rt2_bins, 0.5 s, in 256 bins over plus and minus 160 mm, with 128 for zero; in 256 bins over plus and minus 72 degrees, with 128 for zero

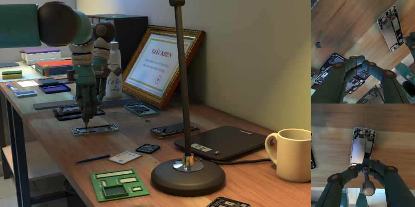R 520 -83 59, 0 -1 -100, 10 -100 0, 3, tips 0 -9 145, 12 9 146, -12 13 145. L 580 46 55, -29 -12 -95, -70 -65 29, 0, tips 0 6 145, 12 -4 146, -12 -3 146. Base. Camera 172 -1256 391, 43 87 -25, 90 -45 -2

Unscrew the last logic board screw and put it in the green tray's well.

0 128 128 131 128 128 128 255 128 128 128 128 128 128 128 128 128 128 128 128 128 128 128 255 128 128 128 128 128 128 128 128 128 128 128 128
